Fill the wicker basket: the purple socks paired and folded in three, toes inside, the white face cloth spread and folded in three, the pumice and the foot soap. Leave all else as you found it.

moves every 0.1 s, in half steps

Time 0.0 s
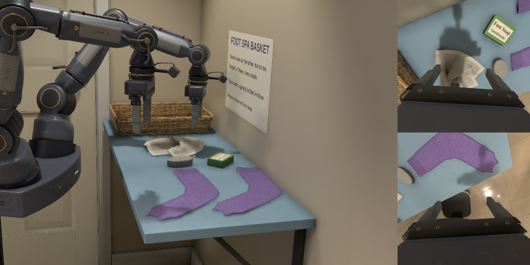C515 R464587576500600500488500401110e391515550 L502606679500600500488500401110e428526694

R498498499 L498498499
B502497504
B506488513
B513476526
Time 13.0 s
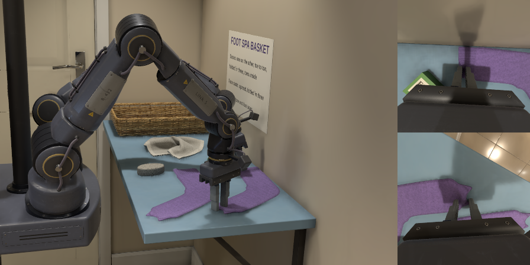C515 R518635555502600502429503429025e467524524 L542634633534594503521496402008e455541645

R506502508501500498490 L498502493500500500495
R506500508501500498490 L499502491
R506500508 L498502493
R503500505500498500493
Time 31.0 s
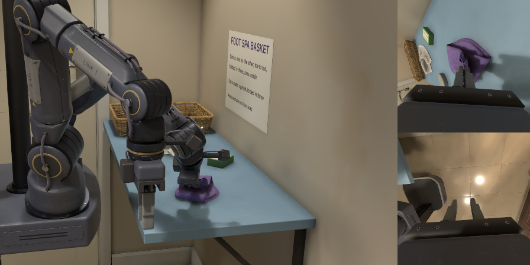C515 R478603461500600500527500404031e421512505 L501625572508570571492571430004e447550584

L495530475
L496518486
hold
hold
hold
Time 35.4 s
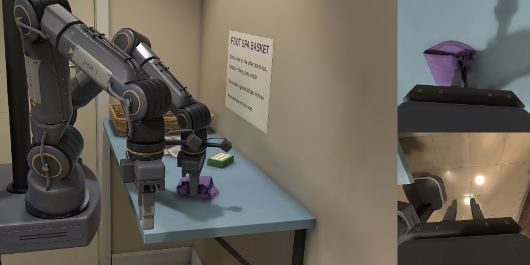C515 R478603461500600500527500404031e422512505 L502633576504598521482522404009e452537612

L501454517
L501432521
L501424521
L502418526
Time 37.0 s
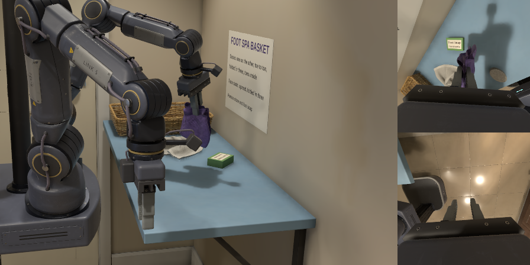C515 R478603461500600500527500404031e422512505 L503589637517595525441530425009e423516649

L489494631508544501500
L490496629510542501500
L489496631511542499500
L490494629509542499500
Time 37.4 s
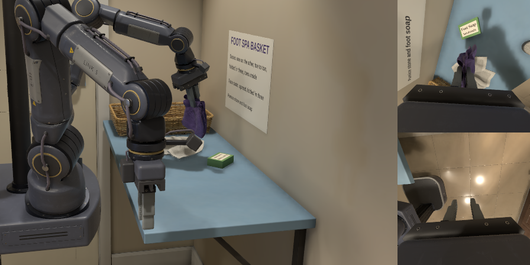C515 R478603461500600500527500404031e422512505 L501588663525594525422535448009e412515658

L488492627509542499500
L490494627509544499500
L491494625509544499500
L490494616509540499500
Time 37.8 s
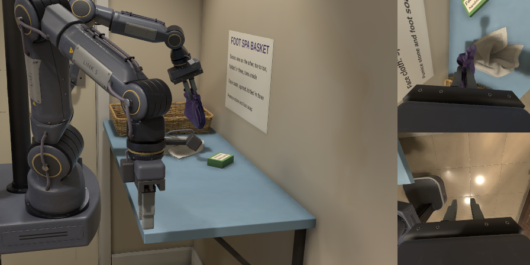C515 R478603461500600500527500404031e422512505 L499587689532592522411537474009e405516664

L491496592507532498500
L494496557504520499500
hold
L498498499
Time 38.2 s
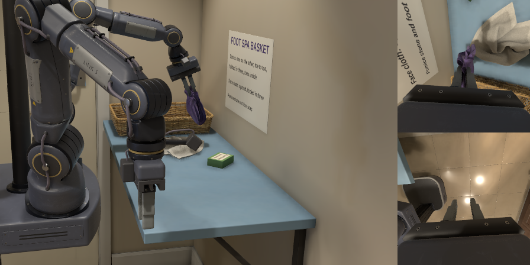C515 R478603461500600500527500404031e422512505 L498587699535592520409538485009e404517667

L496498499503502499500
hold
hold
hold
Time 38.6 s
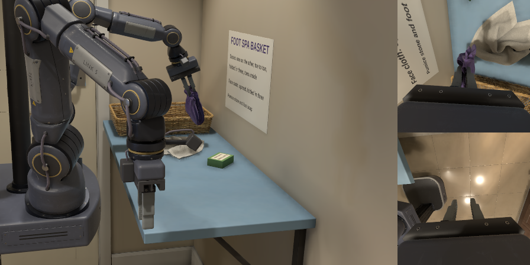C515 R478603461500600500527500404031e422512505 L498587699536591520409539486009e403517667

hold
L499500497
hold
L499498497
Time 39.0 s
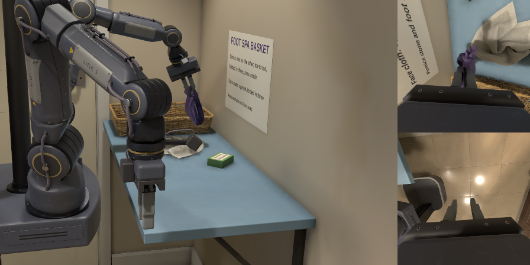C515 R478603461500600500527500404031e422512505 L498587699535591520409539486009e403517667

hold
L498498499
hold
hold
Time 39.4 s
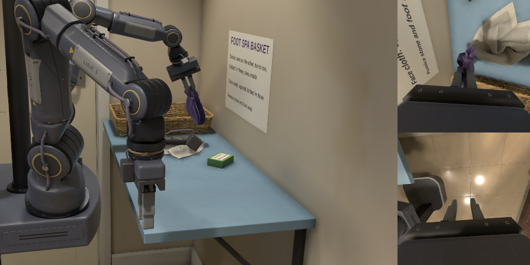C515 R478603461500600500527500404031e422512505 L498587699536591520409539486009e403517667

hold
B500502500
B501510500
B503523499
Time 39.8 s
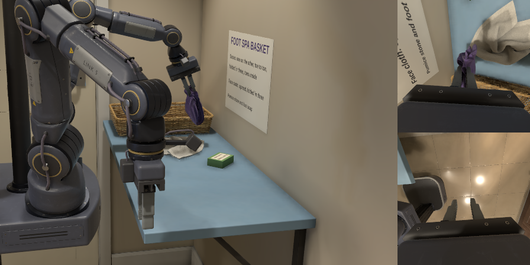C515 R478604463500600500527500404031e422512506 L498587700535591521409539486009e403517668

B505537499
B506549498
B507557498
B508562498
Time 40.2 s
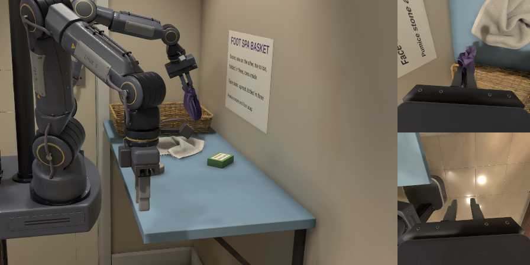C515 R474603484500600500527500404031e418512524 L495587721536591520409539486009e401517687

B508565498
B508563498
B507560498
B507552498
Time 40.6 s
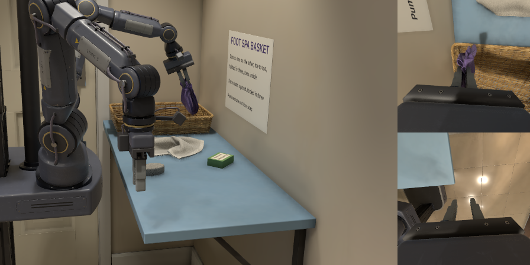C515 R470603508500600500526500404031e414512550 L492587746536591520409539487009e397517712

B505542498
B504529499
B502515500
hold
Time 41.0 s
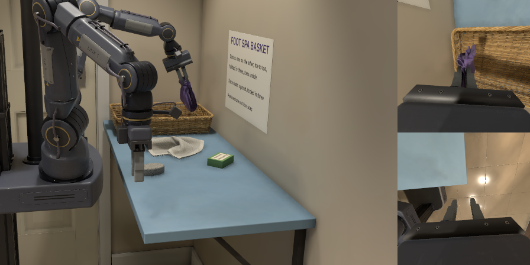C515 R468603519501600500526499404031e412512563 L491587756536591520409539487009e396517725

hold
hold
hold
hold
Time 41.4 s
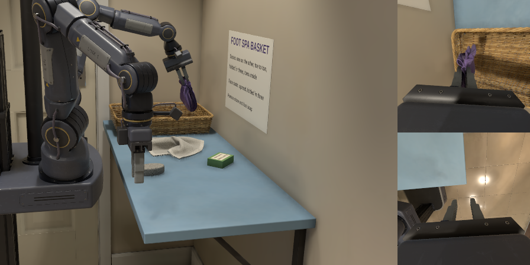C515 R468603518500600500526500403031e412512563 L491587756536591520409539487009e396517725

L498498499
hold
R499500515 L497500510
R506502552500502500500 L498504539
R512504592500506500500 L497510573500500500500
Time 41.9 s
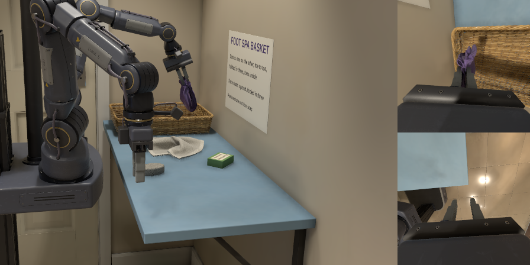C515 R469604522500600500526500403031e410512563 L491587759536591520409539487009e396518726

R516504621500506500500 L498516596
R515504629500506500500 L497526600500498500500
R516506633500506500500 L496546591
R516506631500508500500 L496566566
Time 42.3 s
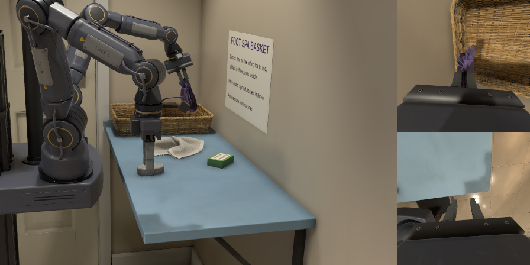C515 R472605548500600499521499402031e403512562 L491593778535592520409538486009e402523733

R518506634502508501500 L495582534
R518506632503508499500 L493586510
R518508634503506499500 L485586499
R517506636503506499500 L477578495
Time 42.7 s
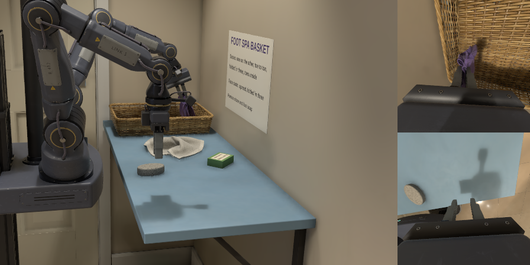C515 R476606576501600499516499401031e407512561 L490611783535591520409538486009e405527737

R518506634502508501500 L471566491
R518506632502508501500 L466560489
R520508633502508501500 L465554491
R520508635502506501500 L465546491500500500515
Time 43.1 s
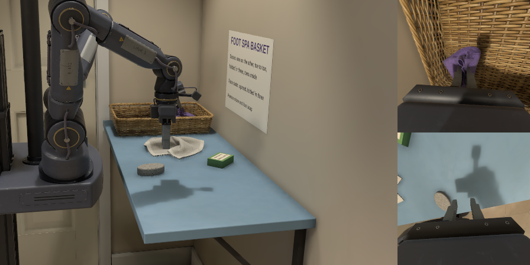C515 R480608603500600499511499401031e422512565 L484624781535591520409538486009e404528739

R519506636503506499500 L469536492
R519506636503508499500 L477526493
R518506632502508501500 L487512496
R519506630502506501500 L494504498
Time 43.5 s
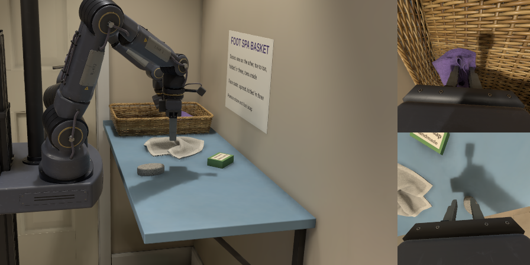C515 R484609631500600499507499400031e440514577 L479630780535591520409539486024e403528739

R519508630503506499500
R519522624503506499500
R515548602502506501500
R511568571
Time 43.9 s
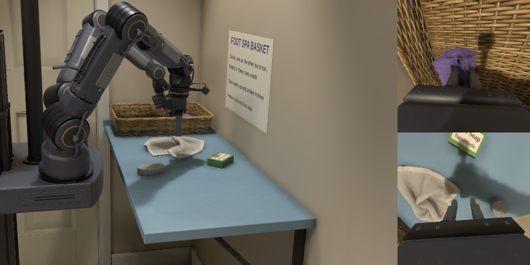C515 R487614656500600499502499400031e452520595 L479630780535591520409539486024e403528739

R506574533501502498500
R502562507
R501534496
R499510496
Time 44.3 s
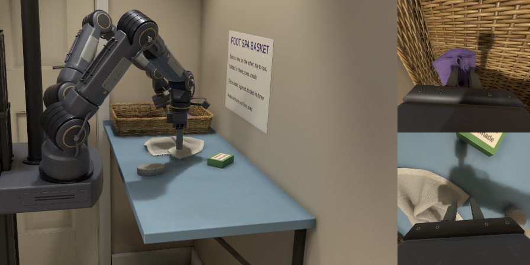C515 R488627660500600499502499400031e458524603 L479630780535591520409538486024e403528739

hold
hold
hold
hold
L499498497
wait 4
R501520498 L487494494500500500519
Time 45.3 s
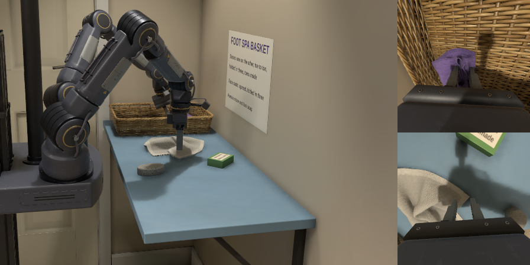C515 R488627660500600500502500400031e458524603 L479630780535591520409538486024e403528739

R503540497 L475488492500500500528
R504548495 L469478492
R501536498502498501493 L471464491
R499520502 L473442491
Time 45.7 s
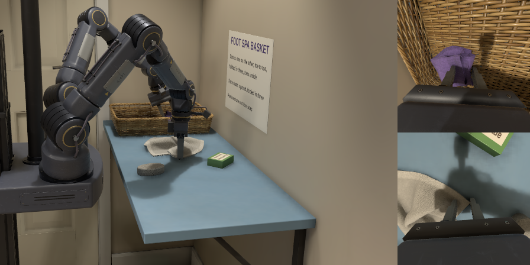C515 R489635660500600500502500400031e461527605 L474626779535591520409539486047e398525737

R499506504500500500490 L475422492
R498504506500500500490 L478406491499498502500
R498504506500500500490 L482398484497494503495
R498504508500500500492 L483410461491478510500
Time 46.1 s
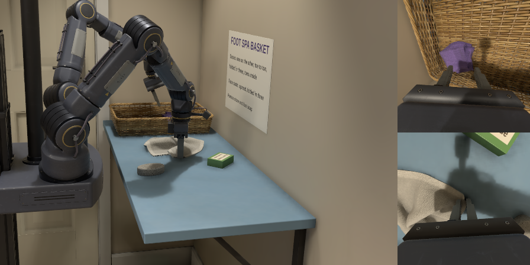C515 R489635662500600500502500400011e461528606 L469609777534592520409538484052e389519729

R498504506498500499494 L484438438482460515490
R498504508 L487468422477448518500
R498504506500500500500 L490490419475444519493
L492502420475446519500
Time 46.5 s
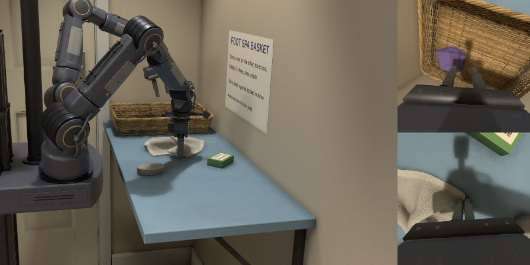C515 R489635663500600500502500400004e461528608 L467600763518597515416523451037e389516725

R497504501 L494502416475446519496
R497504501500500500490 L494500422477450518500
L493500430480456517500
L495500458488474511500
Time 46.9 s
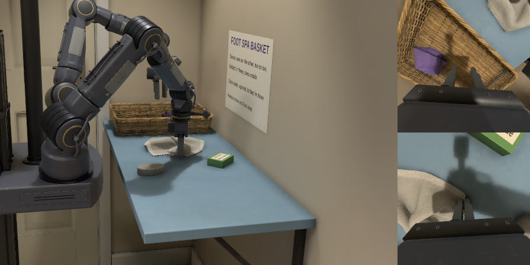C515 R489635664500600500502500400004e461528608 L465601747502600502437503422033e393517725

L497500484494490504500
hold
hold
R497496495 L497502470500496500500
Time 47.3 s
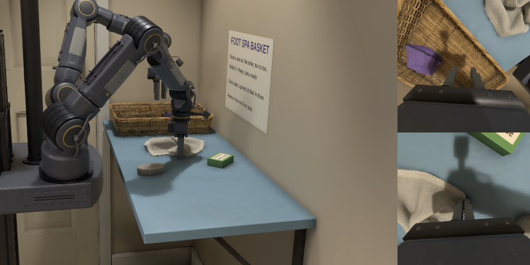C515 R489635664500600500502500400004e461528608 L465601745500600500441500419033e394517725

R499488489 L495506437500490500500
R501478484 L493510403501486498500
R502470482 L492512388501482498500
R503466484 L491514379500480500500
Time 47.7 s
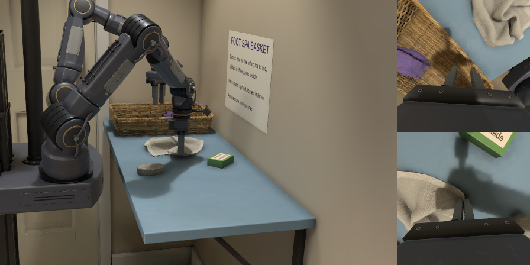C515 R489631661500600500502500400004e460526605 L464603729500600500449500414033e392515722

R504466482 L489516377500480500500
R504466482 L490516375500480500500
R502468480 L491516379500482500500
R504470474503500503500 L494522381499484502500
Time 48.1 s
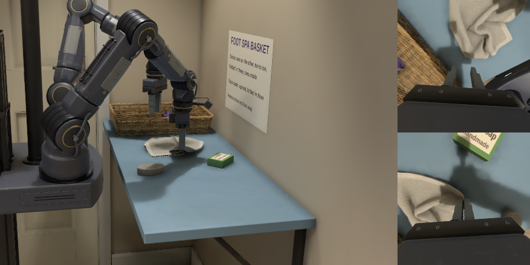C515 R490625658500600500502500400004e457523600 L463607703500600501461501408033e394514718

R507472466508500509500 L500530389498486499500
R510474457513500513500 L508538397498492499500
R512474451518500514500 L510544404
R512474443520500517500 L514550406
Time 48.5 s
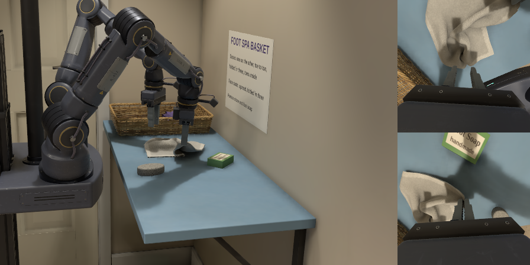C515 R492619650493599508502509400004e456522590 L464615682500600500467500406033e405515714

R512476443520500517500 L514548410
R512478451518500516500 L514542425
R509482461515500513500 L511534439
R504490476508500507500 L505520464
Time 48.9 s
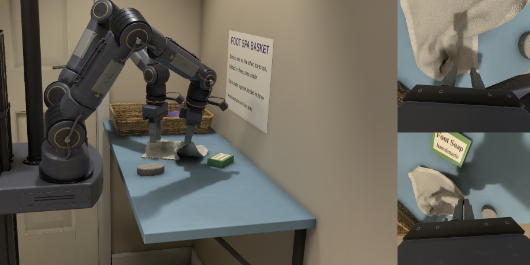C515 R495615640482596521500521402003e455523579 L467624666500600500467500406033e419518707

R499496491
hold
hold
hold
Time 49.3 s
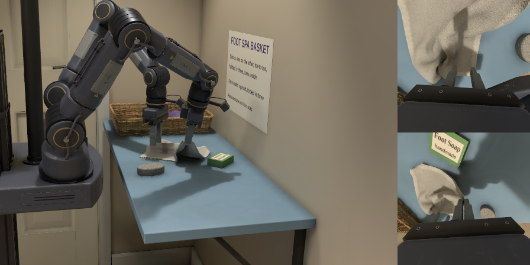C515 R495615638481596522500522403003e455523578 L467625664500600500467500406033e420519706

hold
hold
R497500501 L497500501
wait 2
L499498502
hold
L494502498500506500500
L487508494500522500500
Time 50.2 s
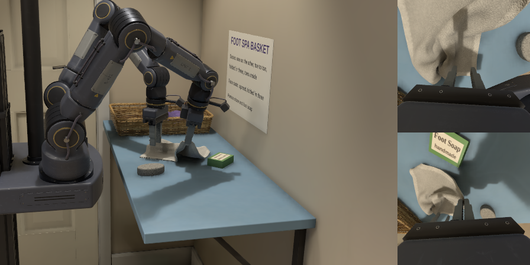C515 R495615638481596522500522403003e455523578 L467625664500600500464500407033e420519706

L482512492500534500500
L479514493500538500500
L479516493500538500500
L480516491500538500500
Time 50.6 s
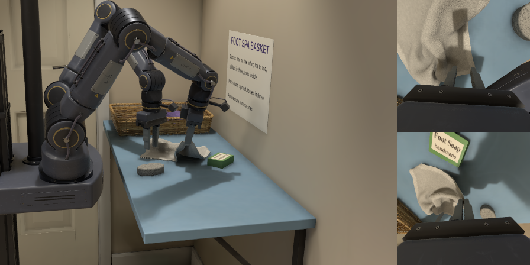C515 R495615638481596522500522403003e455523578 L463628663500600500440500420033e421519707

L480514491500538500500
L480514491500538500500
L480514491500538500500
L482514490500536500500
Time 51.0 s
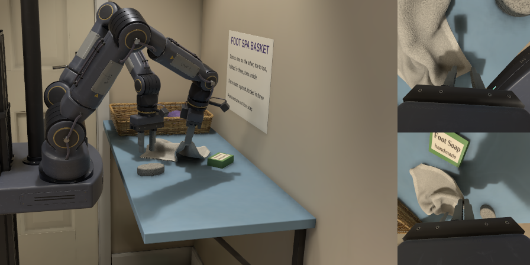C515 R495615638481596522500522403003e455523578 L459631661500600500421500439033e423521707

L483518493500530500500e515510505
L489524496500520500500e520512502
L494522500500510500492e517510499
L499512502
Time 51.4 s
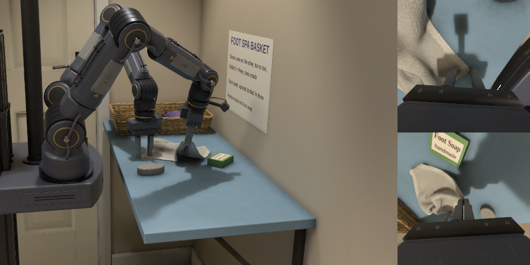C515 R495615638481596522500522403003e455522578 L458635660500600500414500449033e426522707

L503506503500500500490
L507506504
L506506506500500500490
L504506506500500500490
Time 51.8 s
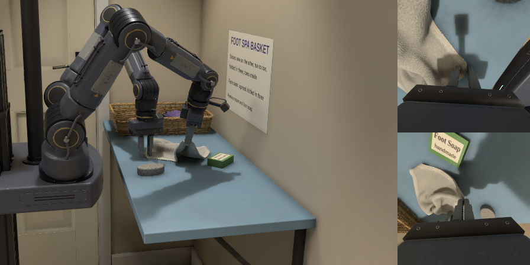C515 R495615638481596522500522403003e455523578 L459635661501600500413501450014e426523707

L504506506500498500490
L504506506499498502494
L504506506499500502495
hold
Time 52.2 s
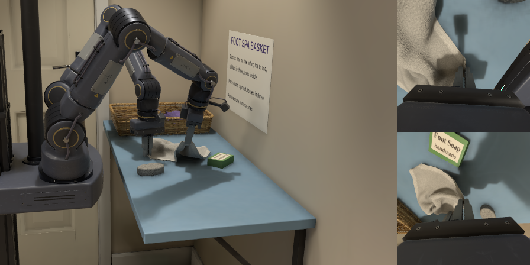C515 R495615638481596522500522403003e455523578 L460635662500600500413500450005e427523708

hold
L499506502500498500500
L499506502500498500490
hold
R501486503501504498500 L503490505501502498500
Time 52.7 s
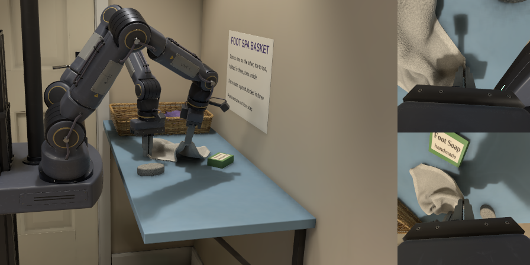C515 R495615638481596522500522403003e455523578 L460635662500600500414500450004e427523708

R504466506499512496500 L508462513504510495500
R507446511501520492500 L515432519506516494500
R509436511500526487500 L519408525507520492500
R511430512498528487500 L523400526507524490500
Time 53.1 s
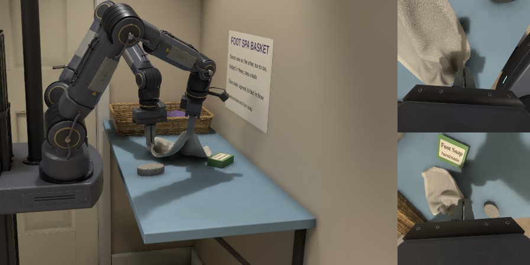C515 R497606640489596524489523403003e450519577 L463623665504600503409505458004e418519711

R513428513498528487500 L524400529508524488500
R514428515500528487500 L527402532508524488500
R514432515501528485500 L531406535509524490500
R517436518499528485500 L535412541509526490500
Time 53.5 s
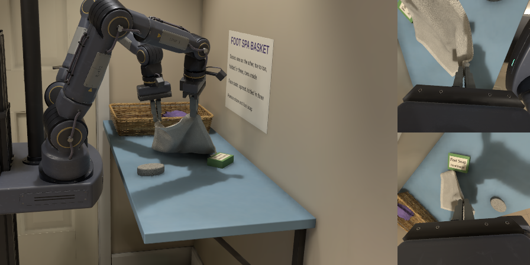C515 R500592643503597524473524407003e442515577 L469603672513599507404514475004e406515714

R517442520498528487500 L538418544507524490500
R518446523499526489500 L541424549507522490500
R520450523499524489500 L543432550507522490500
R522454524500524487500 L548436553507522490500
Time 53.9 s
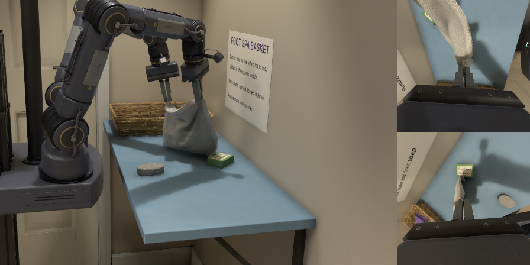C515 R504580647515597521458526413003e440514580 L478587681521597509403522492004e400514717

R519458525500524487500 L549440556507520490500
R519458525500524487500 L549442558507520490500
R521456526499524489500 L550442558507522490500
R522458524499524489500 L550444558507520490500
